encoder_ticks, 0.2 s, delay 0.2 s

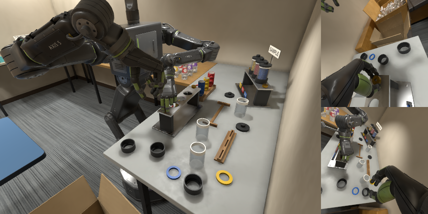R joints 130 81 -110 97 124 -82 -43, 403 -370 363, 0 0 -100, 46 89 -1, 18, tips 15 30 124, 24 63 125, 6 63 125, -10 40 66, -21 39 60. L joints 75 7 -95 120 43 -72 60, 292 -134 147, 1 1 -100, -53 85 1, 20, tips 16 -29 124, 24 -64 126, 5 -64 125, -10 -41 58, -22 -41 53. Torso joints 464. Base. Camera 683 -686 573, -52 68 -53, 81 58 -6
3529,2967,801,3156,3464,1111,1560,18,15,30,124,24,63,125,6,63,125,-10,40,66,-21,39,60,2906,2129,969,3418,2532,1229,2730,20,16,-29,124,24,-64,126,5,-64,125,-10,-41,58,-22,-41,53,464,0,0,2048

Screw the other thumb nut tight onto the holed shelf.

3529,2968,801,3156,3464,1110,1559,18,15,30,124,24,63,125,6,63,125,-10,40,66,-21,39,60,2980,2168,944,3302,2917,1502,2103,5,18,-63,108,21,-46,119,5,-47,117,-10,-42,57,-22,-42,51,464,0,0,2048
